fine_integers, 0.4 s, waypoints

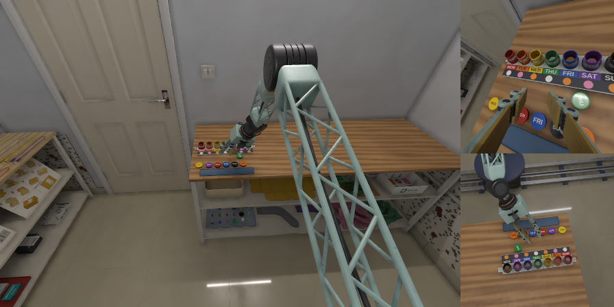R 1084 160 76, 40 42 -82, 15 -91 -40, 50. Camera 66 204 870, 78 -5 -62, -6 -100 0
108370,16037,7645,-26400,-808,-5947,5041

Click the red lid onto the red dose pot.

106127,18692,6877,-26182,-8239,-7443,5041
